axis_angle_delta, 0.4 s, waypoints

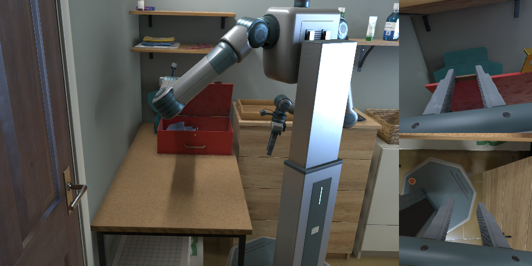R 171 -13 869, 14 8 -99, 76 -64 6, 44. L 645 286 1169, 85 -52 -12, -52 -85 0, 40. Base. Camera -1041 1154 1548, 80 -49 -34, -52 -86 2

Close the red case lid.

right position: 0.0 0.0 0.0
left position: -3.6 2.2 -3.0; rotation: 0.40 0.91 0.03 1.2; gripper: 3.5
base: 0.0 0.0 0.0
